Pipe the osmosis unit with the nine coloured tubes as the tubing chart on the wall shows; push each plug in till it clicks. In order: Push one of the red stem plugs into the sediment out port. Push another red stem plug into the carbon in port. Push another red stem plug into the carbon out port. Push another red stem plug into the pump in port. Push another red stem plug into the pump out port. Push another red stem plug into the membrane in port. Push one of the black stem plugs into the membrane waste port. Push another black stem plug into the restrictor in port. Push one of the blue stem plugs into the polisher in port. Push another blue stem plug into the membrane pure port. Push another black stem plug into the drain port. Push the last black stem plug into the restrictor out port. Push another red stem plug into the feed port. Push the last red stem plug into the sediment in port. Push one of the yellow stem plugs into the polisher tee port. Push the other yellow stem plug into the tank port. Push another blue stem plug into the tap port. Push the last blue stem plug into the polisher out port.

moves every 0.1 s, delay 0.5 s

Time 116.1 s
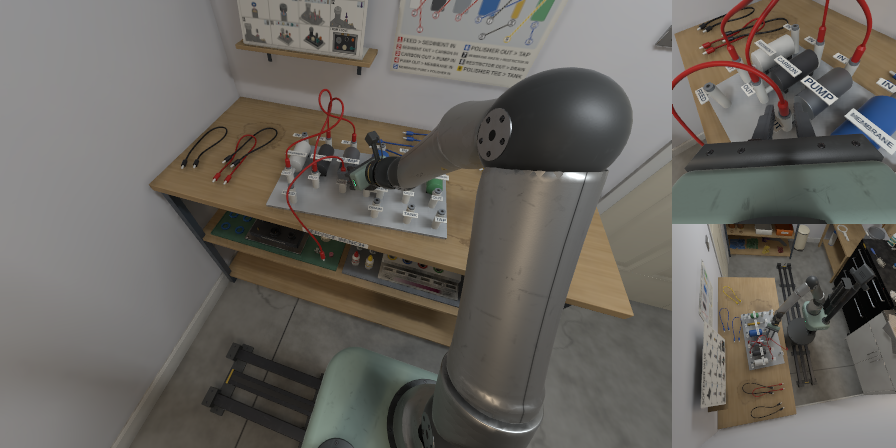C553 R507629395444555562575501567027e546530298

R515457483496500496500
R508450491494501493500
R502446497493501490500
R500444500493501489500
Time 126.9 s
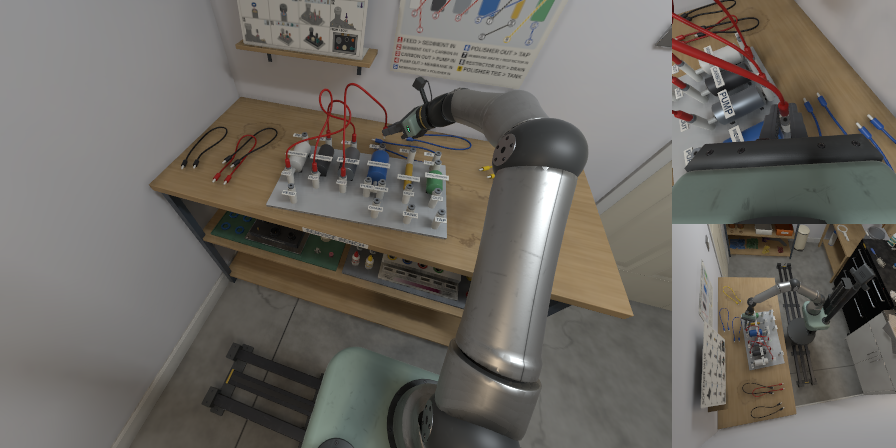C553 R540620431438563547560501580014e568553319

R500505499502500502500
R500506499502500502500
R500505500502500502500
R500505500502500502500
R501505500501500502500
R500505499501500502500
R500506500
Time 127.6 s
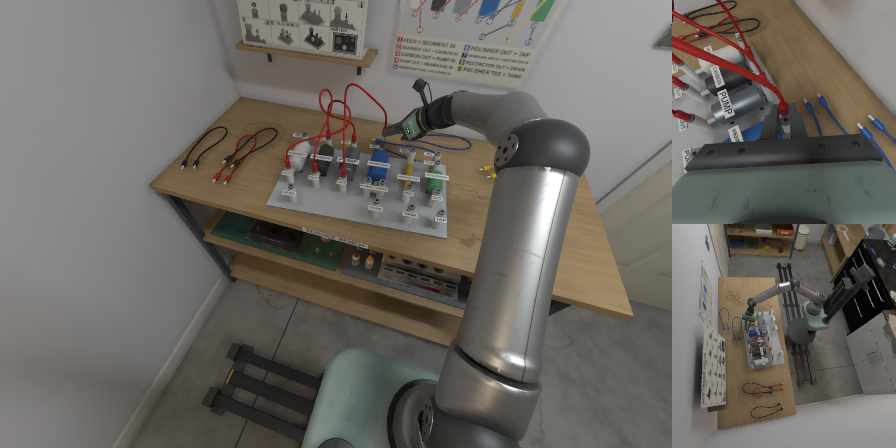C553 R540621431437561547560501580014e569554319

R500506500
R500505500
R500505500
R500505500
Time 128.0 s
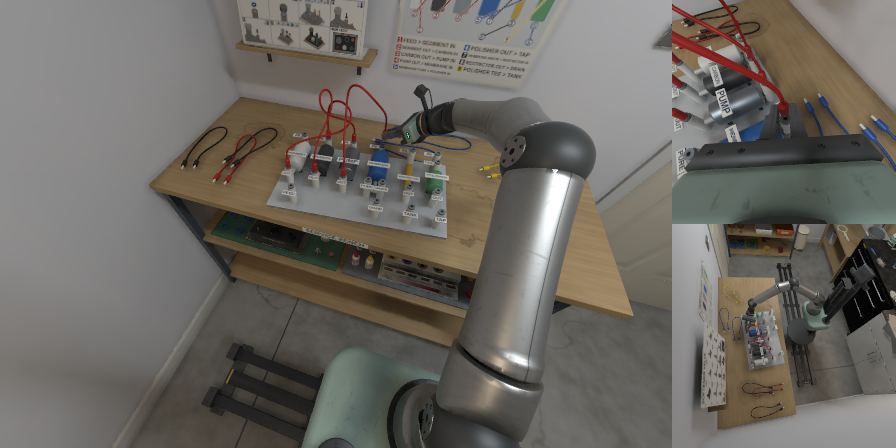C553 R540623431435558549560500580014e571555319

R500505500
R500506500
R500507500
R500508500
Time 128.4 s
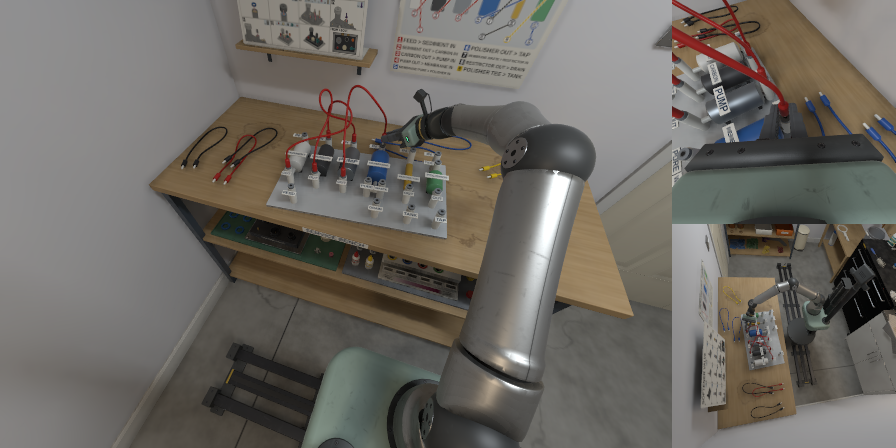C553 R540625431434557549560500580014e572556319

R500508500
R500509500
R500511500
R500512500
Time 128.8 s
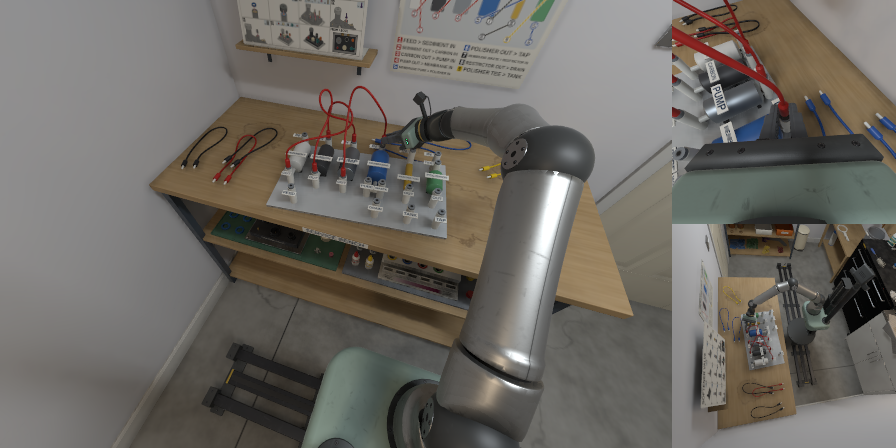C553 R540627431434557550560500580014e573556320

R500512500
R500509500
R500508500
R500506500
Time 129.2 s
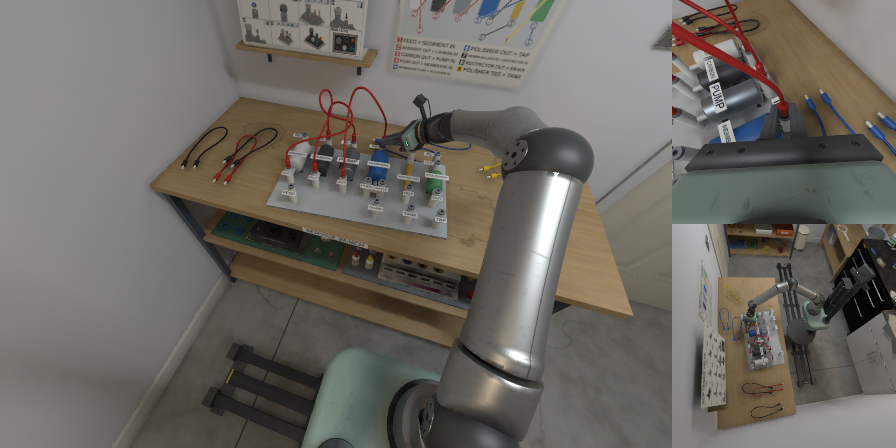C553 R540628431434556550560500580014e574557320

R500504500
R500501500
R500500500
hold
hold
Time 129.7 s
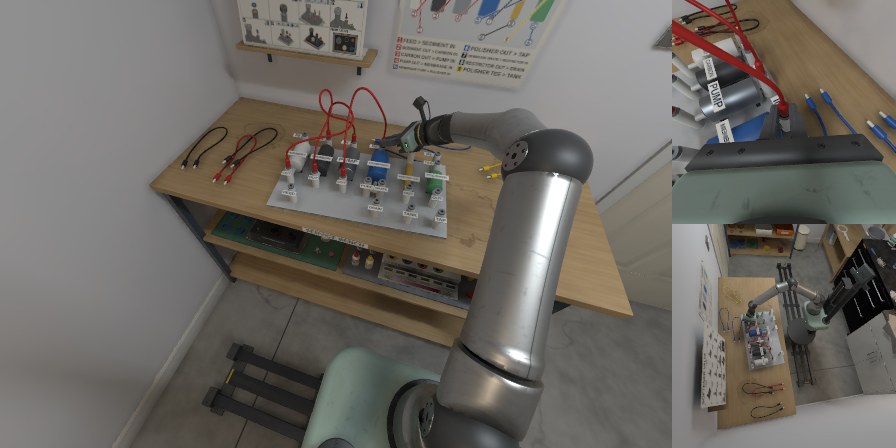C553 R540629431434556550560500580014e574558320

R500500500500500499513
hold
hold
hold
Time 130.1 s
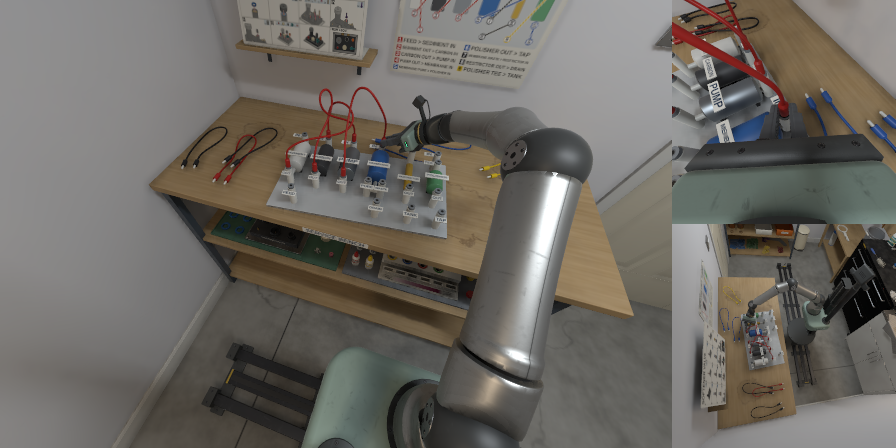C553 R540629431434557550560500580014e574558320

R503496497500500500503
R511489492
R519480485
R527473479e505478480
R525465475498501498500
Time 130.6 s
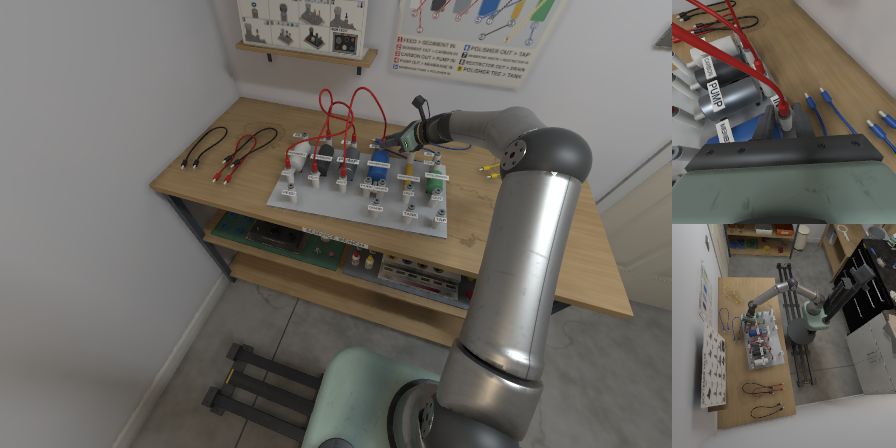C553 R540629431435557550560500580027e573557320

R513460473494503493500
R495458472490505489500
R479460474487508486500
R470465474485510484500
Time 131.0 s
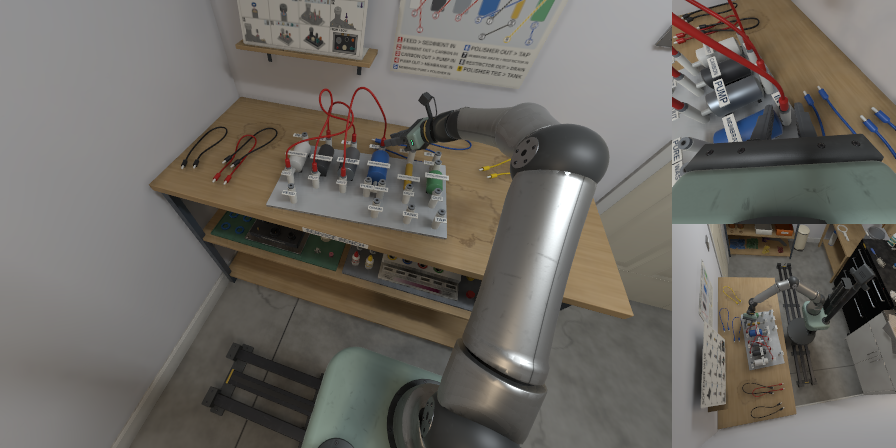C553 R545624428435557550560500580030e575553316

R467470470484512484500
R470475467485513486500
R475481466487512489500
R479487468489511491500
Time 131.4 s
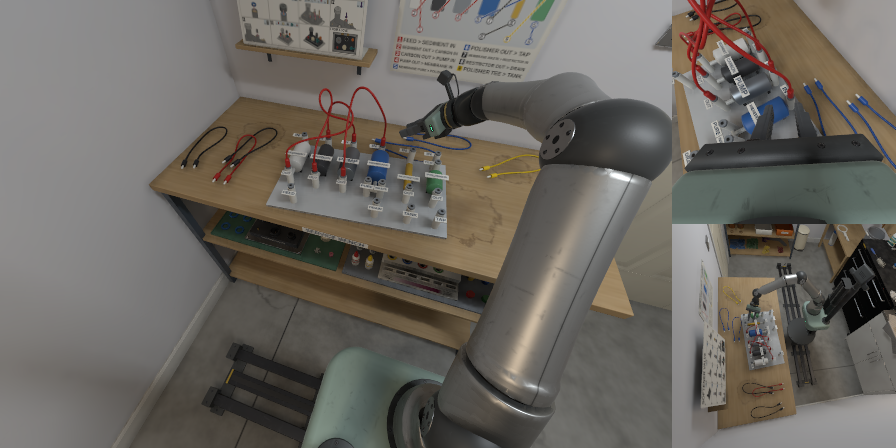C553 R550607416443567548564500577030e569538304

R483492472490510493500
R488495479493507495500
R495498490496503497500
hold
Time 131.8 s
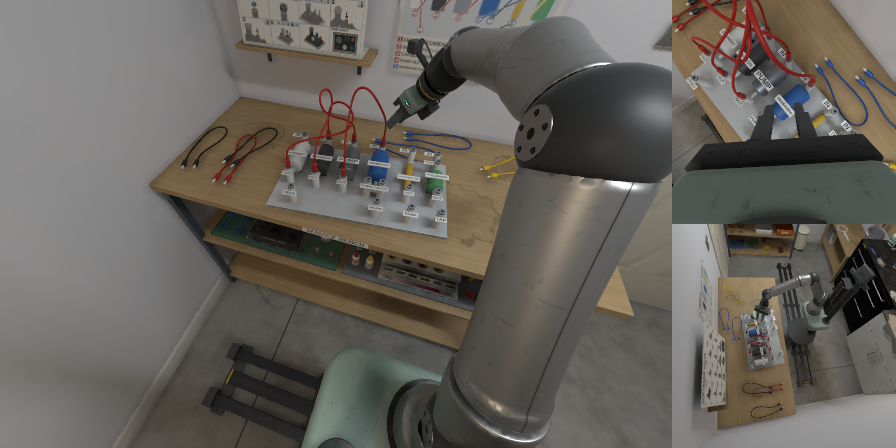C553 R538594403467586538576500564030e550526292

hold
R499500500
hold
hold
